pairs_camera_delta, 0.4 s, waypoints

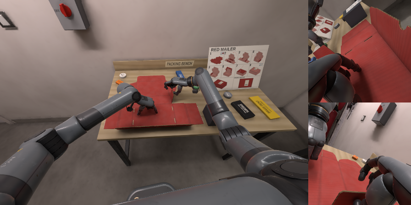R 106 -78 784, -43 55 72, -80 -60 -1, 24, tips 17 18 108, 26 73 109, 6 44 75, -13 40 67. L -39 60 737, -2 64 77, -97 17 -16, 69, tips 17 13 122, 28 -100 125, 6 -44 75, -13 -40 67. Base. Head -10 50. Camera 619, 0 -65 -76

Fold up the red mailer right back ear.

R: position x=-4 y=+2 z=+9 rotation rx=+4.3 ry=+4.0 rz=-15.5 grip=-1 thumb thumb_x=+0 thumb_y=+0 thumb_z=+0 middle middle_x=+0 middle_y=+0 middle_z=+0 ring ring_x=+0 ring_y=+0 ring_z=+0 | L: position x=-5 y=+9 z=+9 rotation rx=-0.6 ry=-2.0 rz=+1.6 grip=-15 thumb thumb_x=+0 thumb_y=+0 thumb_z=+0 index index_x=-1 index_y=+10 index_z=+2 middle middle_x=+0 middle_y=-1 middle_z=+0 ring ring_x=+0 ring_y=+0 ring_z=+0 | base forward=+0 left=+0 turn_left=+0.0 | head pan=+0.1 tilt=+0.0
